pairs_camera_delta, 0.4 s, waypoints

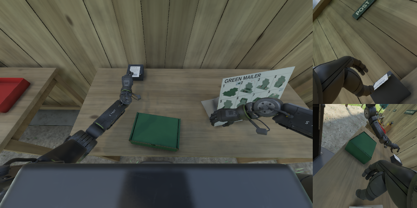R 307 100 543, 8 55 83, -97 -16 20, 35, tips 12 15 104, 18 63 105, 3 63 105, -11 64 102, -23 65 92. L -166 -179 748, 1 -44 90, -1 90 44, 36, tips 12 -15 104, 20 -63 105, 5 -63 105, -8 -33 56, -18 -33 50. Base. Head 0 58. Camera 1474, 0 -53 -85

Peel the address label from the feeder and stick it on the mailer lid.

R: position x=+0 y=+0 z=+0 rotation rx=+0.2 ry=-0.2 rz=+0.1 grip=-1 thumb thumb_x=+0 thumb_y=+0 thumb_z=+0 index index_x=+0 index_y=+0 index_z=+0 middle middle_x=+0 middle_y=-1 middle_z=+0 ring ring_x=+0 ring_y=+0 ring_z=+0 little little_x=+0 little_y=+0 little_z=+0 | L: position x=+0 y=+0 z=+14 rotation rx=-0.1 ry=+0.0 rz=+0.0 grip=-3 thumb thumb_x=+0 thumb_y=-3 thumb_z=+0 index index_x=+0 index_y=+2 index_z=+0 middle middle_x=+0 middle_y=+2 middle_z=+0 ring ring_x=+0 ring_y=+0 ring_z=+0 little little_x=+0 little_y=+0 little_z=+0 | base forward=+0 left=+0 turn_left=+0.0 | head pan=-0.1 tilt=+0.0
